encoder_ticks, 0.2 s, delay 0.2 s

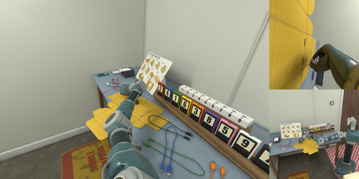R joints 42 58 97 49 3 -74 -128, 210 -905 835, 3 -73 -69, 100 5 0, 3, tips 16 35 123, 16 60 124, 7 45 62, -10 43 56, -22 42 51. Torso joints 569. Base. Head -84 28. Camera 61 -97 1319, 9 -88 -47, -99 -11 0
2528,2706,3149,2610,2085,1208,590,3,16,35,123,16,60,124,7,45,62,-10,43,56,-22,42,51,569,0,0,2048,1093,2366

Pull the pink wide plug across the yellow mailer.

2511,2695,3184,2683,2086,1105,560,0,18,54,115,20,38,115,6,45,63,-10,43,56,-22,42,51,569,0,0,2048,1094,2367
